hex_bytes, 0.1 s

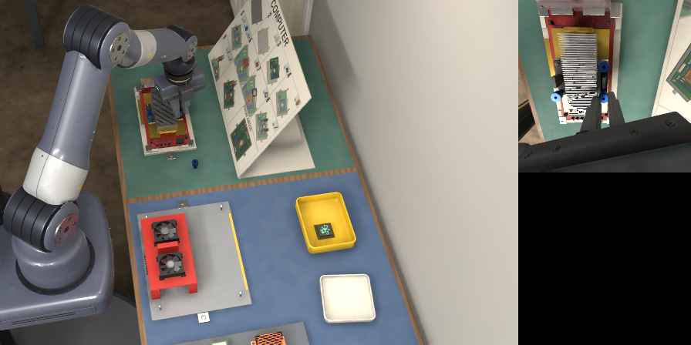R -112 1391 1217, 0 100 0, 87 0 50, 13. Base. Camera 2269, 5 80 60, 100 -6 0

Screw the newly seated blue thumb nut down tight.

8067F28008007FAADDE6A800800800
